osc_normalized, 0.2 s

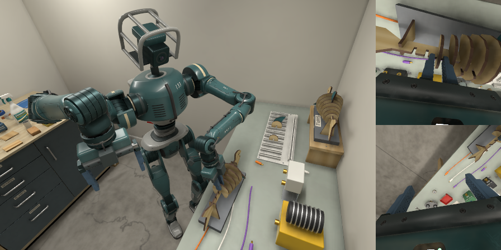R 474 -339 433, 0 0 -100, 12 99 0, 110. L 486 -14 133, 23 11 -97, -42 91 0, 17. Base. Camera 879 -341 811, -71 40 -58, 55 82 -12

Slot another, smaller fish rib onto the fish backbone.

[0.000, 0.000, 0.000, 0.000, 0.000, 0.000, -1.00, 0.000, 0.000, 0.000, 0.000, 0.000, 0.000, 0.70, 0.000, 0.000, 0.000]
